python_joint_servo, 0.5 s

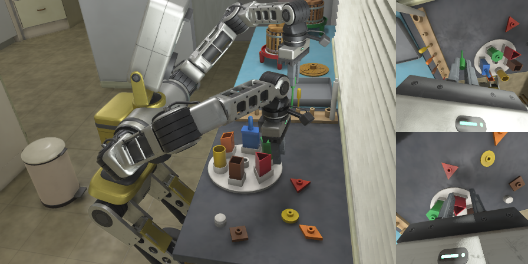R joints 129 18 -111 88 -58 84 -113, 447 -52 131, 9 -1 -100, -7 -100 0, 36. L joints 140 34 -115 81 128 -102 25, 441 197 232, 1 0 -100, -30 -96 -1, 13. Torso joints 220. Base. Camera 586 -871 765, -34 76 -55, 93 35 -10
right.servo_j([2.246, 0.317, -1.930, 1.543, -1.010, 1.465, -1.978])
right.gripper.move(0.036)
left.servo_j([2.441, 0.585, -2.002, 1.406, 2.236, -1.785, 0.435])
left.gripper.move(0.013)
torso.move(0.220)
base.move(0.000, 0.000, 0.000)

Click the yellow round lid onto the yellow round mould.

right.servo_j([2.138, 0.469, -2.050, 1.504, -1.075, 1.422, -2.025])
left.servo_j([2.461, 0.384, -1.928, 1.466, 2.364, -1.684, 0.682])
left.gripper.move(0.009)
torso.move(0.221)
